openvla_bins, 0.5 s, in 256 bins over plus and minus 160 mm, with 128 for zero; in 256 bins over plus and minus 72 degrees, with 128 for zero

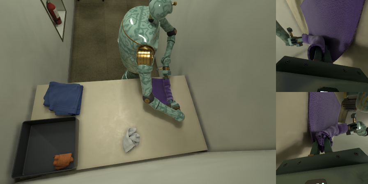R 295 82 1259, -16 -53 83, -29 -78 -55, 14. L 276 -87 1332, 6 99 13, 37 -14 92, 5. Base. Camera 1186, 10 -42 -90

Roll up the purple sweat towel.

129 128 128 128 128 128 46 128 128 128 128 128 128 8 128 128 128
